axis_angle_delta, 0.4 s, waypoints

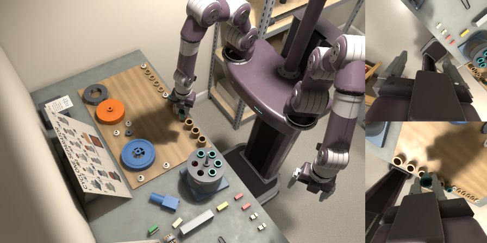R 351 -156 180, 1 -1 -100, 67 -75 2, 30. L 234 411 320, 0 1 -100, 53 -85 0, 94. Base. Camera 806 540 1313, -31 -47 -82, -85 53 1

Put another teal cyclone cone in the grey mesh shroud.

right position: 5.5 14.5 4.9; rotation: 0.07 0.04 -1.00 11.0; gripper: 2.1
left position: 0.0 0.1 0.0; rotation: -0.81 -0.58 -0.08 0.1
